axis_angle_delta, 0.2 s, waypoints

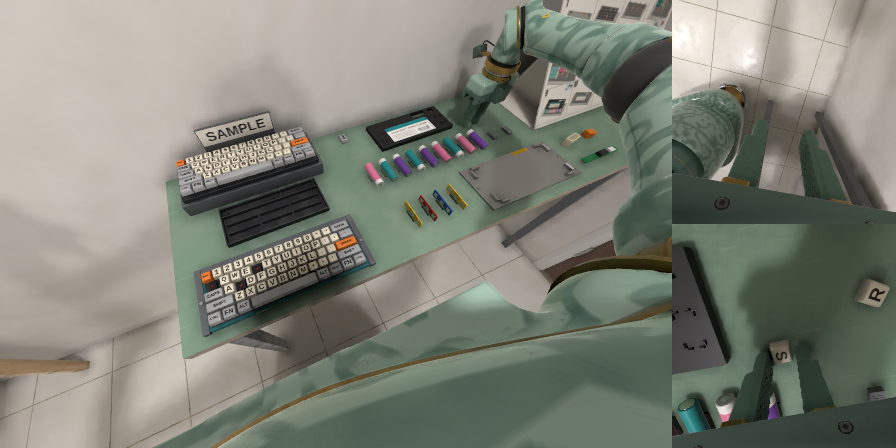R 552 -592 16, 0 0 -100, 4 -100 0, 23. L 340 452 121, 0 0 -100, 100 1 0, 30. Base. Head -24 60. Camera 178 -27 441, 46 -20 -87, -40 -92 0

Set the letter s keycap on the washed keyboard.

right position: 0.1 0.0 -0.4; rotation: -0.17 -0.98 -0.01 0.1
left position: 0.0 0.0 0.0
base: 0.0 0.0 0.0
head: 0.0 -0.1
